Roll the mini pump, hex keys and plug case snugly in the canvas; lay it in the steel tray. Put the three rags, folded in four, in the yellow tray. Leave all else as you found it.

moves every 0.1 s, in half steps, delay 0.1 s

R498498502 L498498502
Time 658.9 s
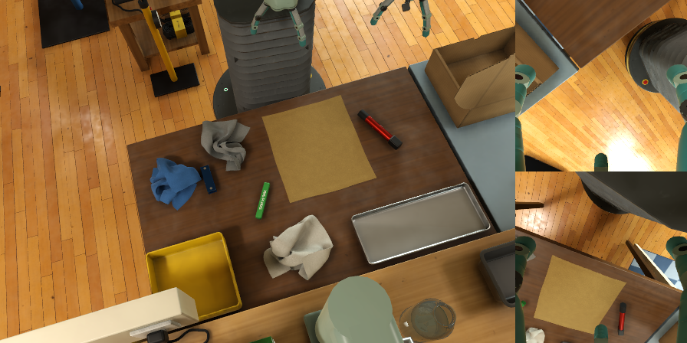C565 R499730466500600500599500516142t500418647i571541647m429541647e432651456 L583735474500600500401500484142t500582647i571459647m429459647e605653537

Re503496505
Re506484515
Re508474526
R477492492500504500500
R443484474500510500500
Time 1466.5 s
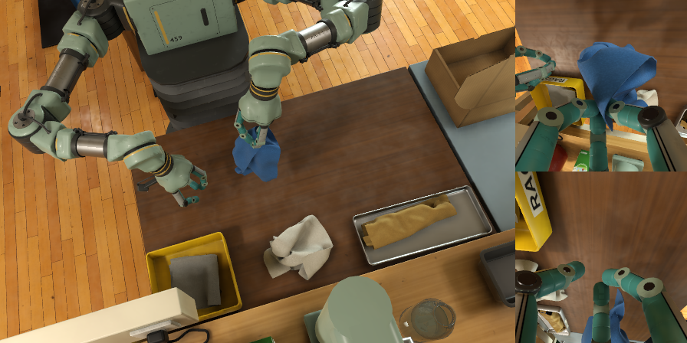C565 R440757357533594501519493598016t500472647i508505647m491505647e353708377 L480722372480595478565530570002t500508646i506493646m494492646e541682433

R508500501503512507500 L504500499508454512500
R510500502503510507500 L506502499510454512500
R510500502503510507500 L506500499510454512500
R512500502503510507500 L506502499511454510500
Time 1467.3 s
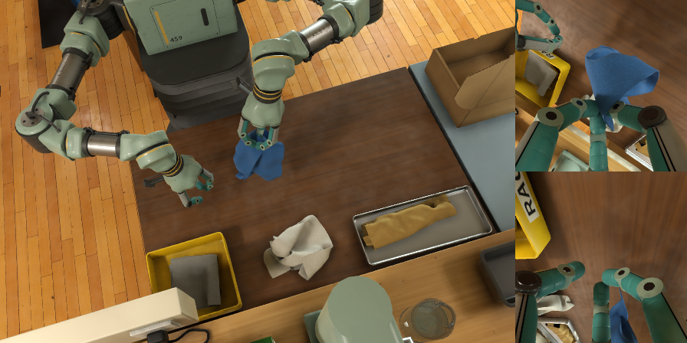C565 R443758357526596501530491595016t500472647i508505647m491505647e360704376 L482723371480596478521526594002t500508646i507493646m494492646e541678435

R510498502503510509500 L506500499509456510500
R510500502503510507500 L506500501510454512500
R510500502503510507500 L506500501510454512500
R510500502503510507500 L504502501510454512500
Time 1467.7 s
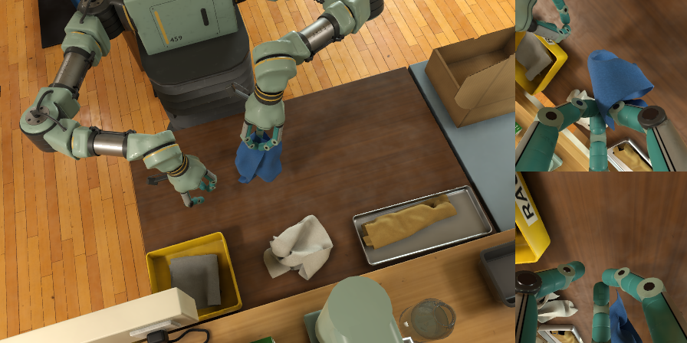C565 R444758356522598501536491593016t500472647i508505647m491505647e363702376 L483724371480596478496521598002t500508646i507493646m494492646e541676436

R510498502503510507500 L504502499509454510500
R510500502503512507500 L504502499509454510500
R510500502503512507500 L504502499509454510500
R510500502503510507500 L504502499509454510500
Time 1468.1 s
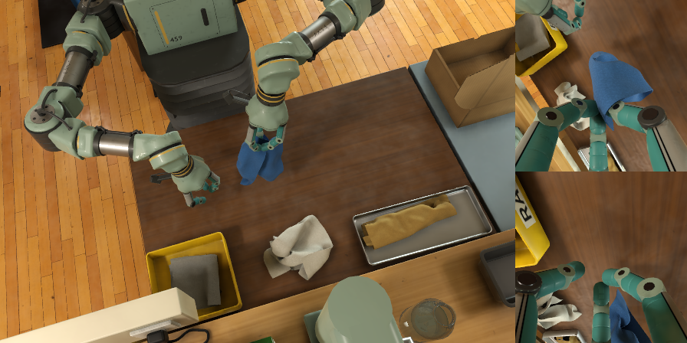C565 R446759356519598501541491591016t500472647i508505647m491505647e367701375 L483724370480596478471515595002t500508646i506493646m494492646e541674437

R510500502503510507500 L504500499509456510500
L504500501507468507500
hold
hold
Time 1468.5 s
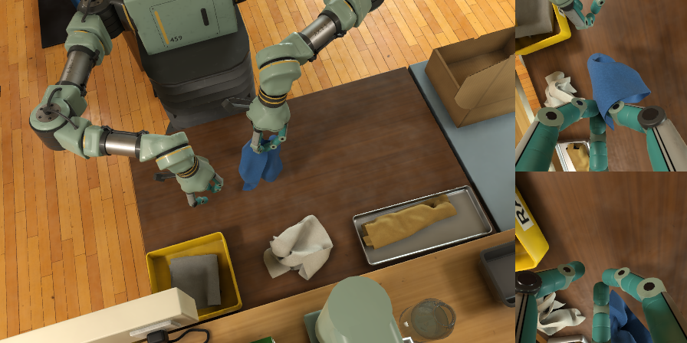C565 R448759356516599502547491588016t500472647i508505647m491505647e371700375 L484725370480596478450509586002t500508646i506493646m494492646e541672438

hold
hold
hold
hold
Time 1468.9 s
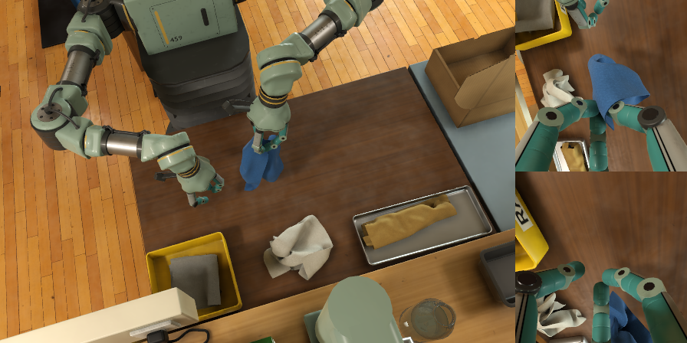C565 R448759356515599502547491588016t500472647i508505647m491505647e371700375 L484725370480596479447508584002t500508646i506493646m494492646e541672438

L498496502
R496498501 L496496501
hold
hold
hold
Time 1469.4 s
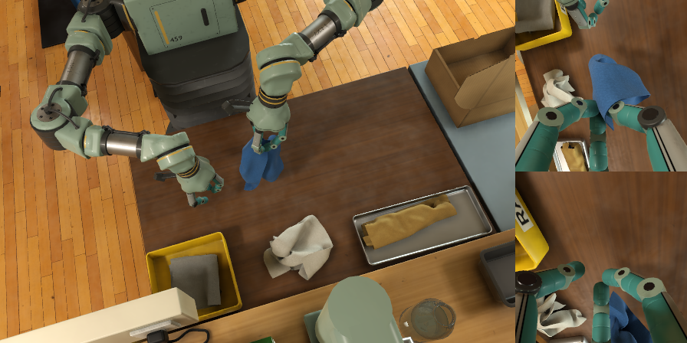C565 R448759356515599502547491588016t500472647i508505647m491505647e371700375 L484725370480596479447508584002t500508646i506493646m494492646e540672438

hold
hold
hold
hold
Rt500486500i499499500m502499500
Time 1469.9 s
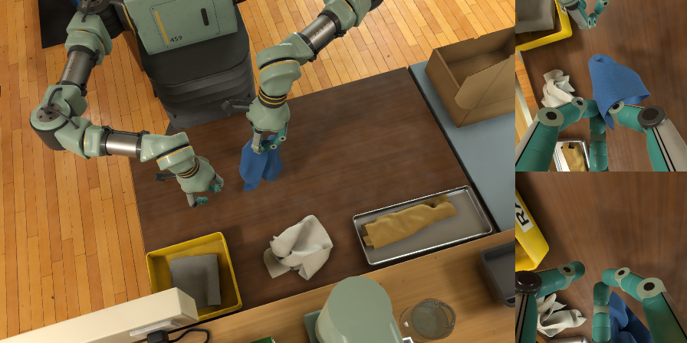C565 R447759356515599502547491588016t500472647i508505647m491505647e371700375 L484725370480596479447508584002t500508646i506493646m494492646e540672437

Rt500483501
R500496502t500483501
Rt500487500
hold
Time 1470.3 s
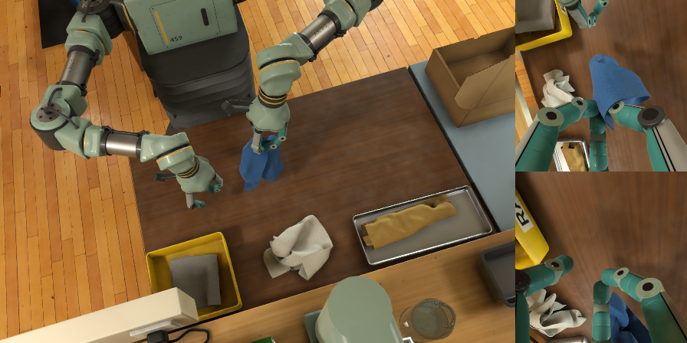C565 R447759356515599502547491588025t500456647i508504647m493504647e371700375 L484725370480596479447508584002t500508646i506493646m494492646e540672437

Rt500495499
hold
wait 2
L503504507
L506510511
